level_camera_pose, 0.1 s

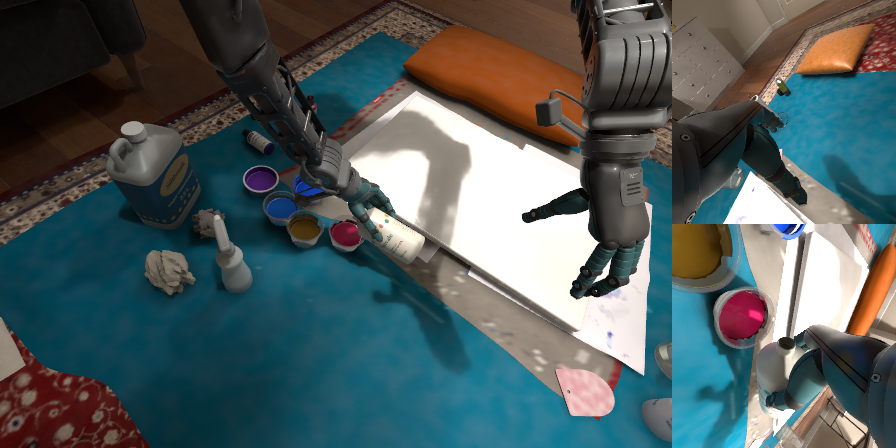R 167 592 381, 64 52 -57, 32 49 81, 61, tips 18 10 125, 22 86 126, 4 86 126, -12 76 121. L 342 354 207, 0 100 0, -28 0 96, 96, tips 15 12 123, 21 -106 124, 4 -106 125, -13 -107 122. Base. Camera 711, 9 83 54, 99 -11 0
R542648345564552443532549581061t500500500i500500500m500500500r500500500 L586588302500600500472500596096t500500500i500500500m500500500r500500500 B500500500

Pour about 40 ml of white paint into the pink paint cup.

R542647345565550443533549581047t502552482i499466493m500480496r500496500
